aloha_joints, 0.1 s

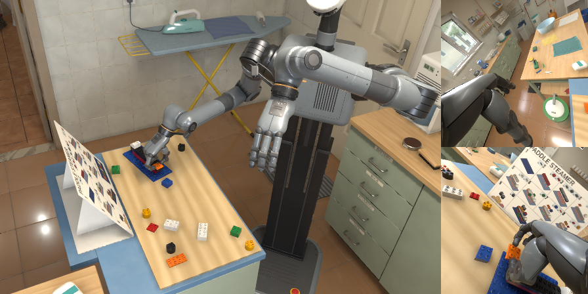R joints -39 13 23 122 22 -55 12, 283 -518 76, 1 3 -100, 85 -53 -1, 14, tips 16 25 108, 26 66 109, 6 45 64, -14 43 57. L joints 104 40 -62 75 -107 91 -124, 592 -44 538, 0 0 -100, -100 0 0, 96, tips 17 13 122, 29 -106 123, 6 -107 125, -18 -107 121. Torso joints 830. Camera 1415 114 1191, -75 -25 -62, -35 93 5
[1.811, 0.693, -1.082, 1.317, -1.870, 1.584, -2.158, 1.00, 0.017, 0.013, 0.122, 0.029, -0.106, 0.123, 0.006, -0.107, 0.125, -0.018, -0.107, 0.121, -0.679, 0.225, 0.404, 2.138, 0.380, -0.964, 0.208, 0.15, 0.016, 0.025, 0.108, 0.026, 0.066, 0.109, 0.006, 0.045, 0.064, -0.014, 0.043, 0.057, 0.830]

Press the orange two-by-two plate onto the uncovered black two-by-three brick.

[1.809, 0.693, -1.083, 1.316, -1.871, 1.582, -2.159, 1.00, 0.017, 0.013, 0.122, 0.029, -0.106, 0.123, 0.006, -0.107, 0.125, -0.018, -0.107, 0.121, -0.736, 0.230, 0.417, 2.139, 0.375, -0.927, 0.271, 0.00, 0.019, 0.043, 0.100, 0.024, 0.048, 0.099, 0.006, 0.045, 0.064, -0.014, 0.043, 0.057, 0.830]
